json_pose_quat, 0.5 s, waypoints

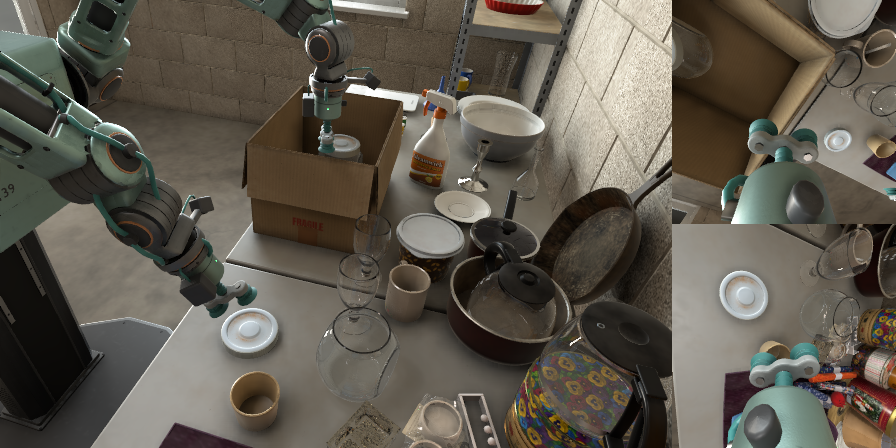R 542 -104 925, 41 20 -89, 82 34 46, 40. L 573 270 1010, 2 -1 -100, 29 -96 1, 40. Camera 776 -494 1411, -17 78 -61, 96 26 6
{"right": {"position": [0.542, -0.104, 0.925], "rotation": [0.119, 0.535, 0.811, 0.204], "gripper": 0.040}, "left": {"position": [0.573, 0.270, 1.010], "rotation": [0.006, 0.989, 0.146, 0.007], "gripper": 0.040}}

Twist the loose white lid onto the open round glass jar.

{"right": {"position": [0.502, -0.067, 0.866], "rotation": [0.252, 0.106, 0.948, 0.162]}}
